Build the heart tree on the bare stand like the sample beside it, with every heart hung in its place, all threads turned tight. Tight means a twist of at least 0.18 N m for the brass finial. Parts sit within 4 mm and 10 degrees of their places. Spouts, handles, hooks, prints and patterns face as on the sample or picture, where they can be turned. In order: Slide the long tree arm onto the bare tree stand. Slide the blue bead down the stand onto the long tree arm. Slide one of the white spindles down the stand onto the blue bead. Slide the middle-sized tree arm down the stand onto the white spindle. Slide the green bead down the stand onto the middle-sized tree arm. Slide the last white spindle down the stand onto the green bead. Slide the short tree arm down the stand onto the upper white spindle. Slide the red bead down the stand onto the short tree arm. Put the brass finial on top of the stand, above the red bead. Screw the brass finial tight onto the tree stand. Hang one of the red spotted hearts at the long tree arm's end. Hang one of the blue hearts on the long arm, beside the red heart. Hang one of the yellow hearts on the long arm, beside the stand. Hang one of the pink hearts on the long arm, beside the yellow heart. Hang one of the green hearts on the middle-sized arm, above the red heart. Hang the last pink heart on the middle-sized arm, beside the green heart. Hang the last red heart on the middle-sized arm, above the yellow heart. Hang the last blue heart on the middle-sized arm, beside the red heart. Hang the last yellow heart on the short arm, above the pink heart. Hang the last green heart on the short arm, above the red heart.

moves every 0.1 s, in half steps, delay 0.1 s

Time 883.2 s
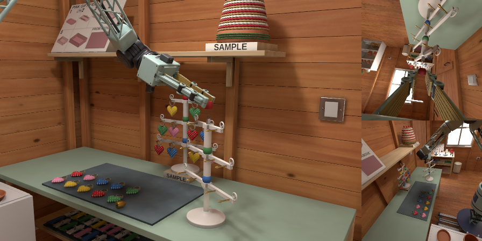C510 R519527508574543449557499582027e415417470

hold
hold
R500504500
R500508500
R500516500502500501500
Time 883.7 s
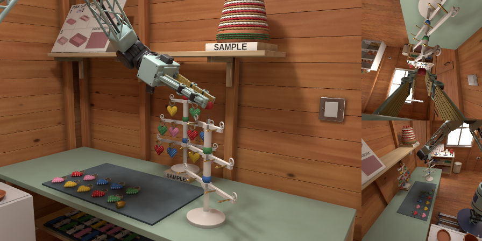C510 R520528508574543449557499582027e415417470

R501522498
R501524498
R500524500
R500524500
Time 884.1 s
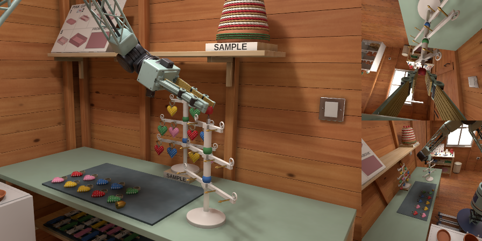C510 R520532508574543449557499582027e416419472

R502526501
R502524501
R499522502
R499518502
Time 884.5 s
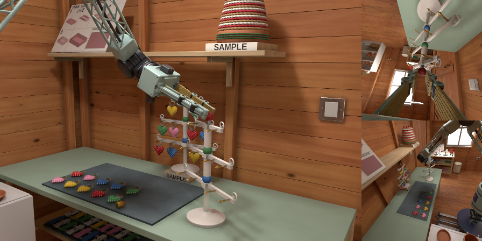C510 R520537508574543448557499582027e418421474

R500514500502498501514
hold
hold
hold
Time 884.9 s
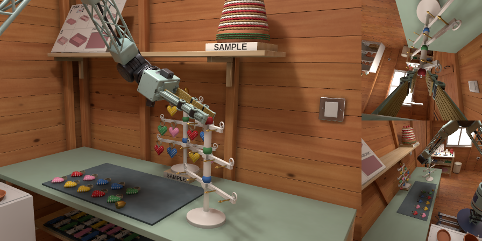C510 R520540508575543449557499582041e418421475

hold
hold
R499494502
R497486503
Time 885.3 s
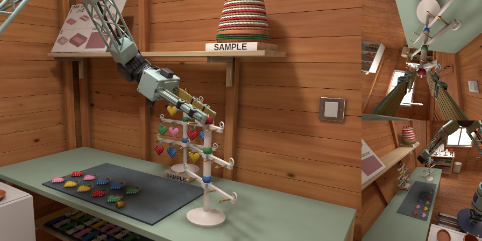C510 R520539508575543449557499582041e418421474

R488470509
R477456515
R461446526
R449448535499498502500
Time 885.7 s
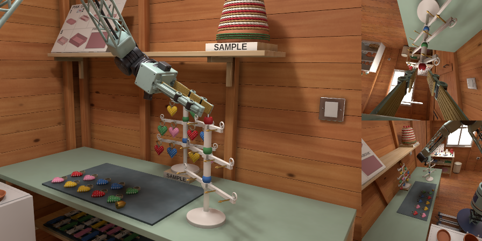C510 R515531511575544450556499583041e414418472

R443466534499494508500
R441492527499488515500
R445526516499482519500
R448550509497476525500
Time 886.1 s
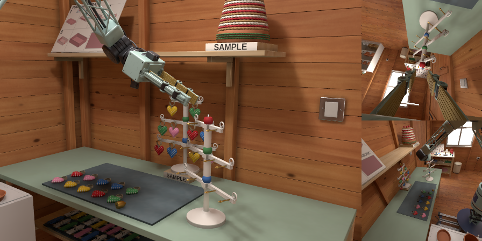C510 R503529517575550456549504587041e406413469

R452564504498474529500
R450568503499474532500
R450568503501474532500
R451570501501472532497
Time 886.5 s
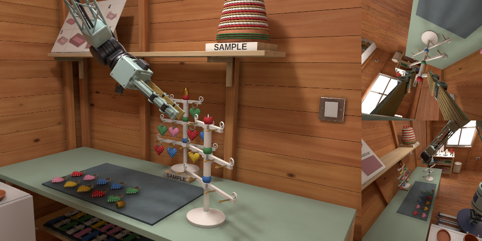C510 R493542517571563468530513594041e402408464

R451568501501472532497
R451568501500474534500
R450568503502474535500
R452570504502474535500
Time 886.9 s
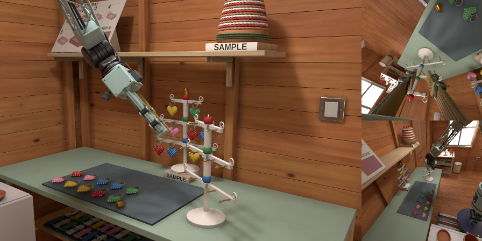C510 R483557518562576481508518598038e401405460

R451568501500472534500
R452568502500472534500
R452570502500474534500
R452570502500474534500
